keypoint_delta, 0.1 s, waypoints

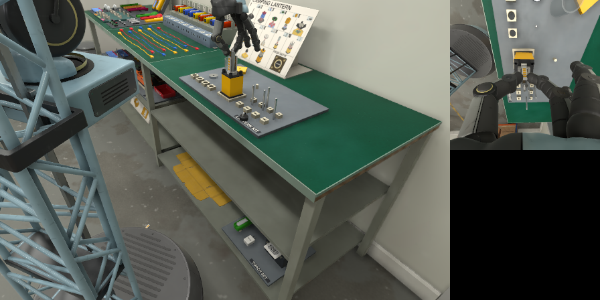R 25 304 1002, 6 100 -2, 85 -3 53, 5, tips 0 -16 175, 30 96 176, 0 13 177, -30 95 177. Camera 1288, 1 60 80, 100 -2 0

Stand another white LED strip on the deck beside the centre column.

R500505501504499501496499495t500525488i500500500m500462477r500500500
